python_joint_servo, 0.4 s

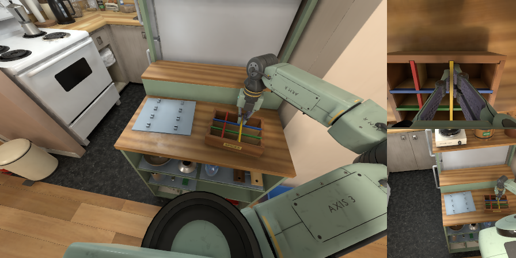R joints 73 105 -87 105 -75 89 43, 685 -160 55, 0 0 -100, -19 -98 0, 5. Torso joints 619. Camera 232 8 514, 64 7 -77, 11 -99 0
arm.servo_j([1.271, 1.824, -1.523, 1.831, -1.316, 1.554, 0.757])
arm.gripper.move(0.005)
torso.move(0.619)

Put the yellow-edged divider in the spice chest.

arm.servo_j([1.271, 1.823, -1.524, 1.832, -1.317, 1.553, 0.758])
arm.gripper.move(0.018)
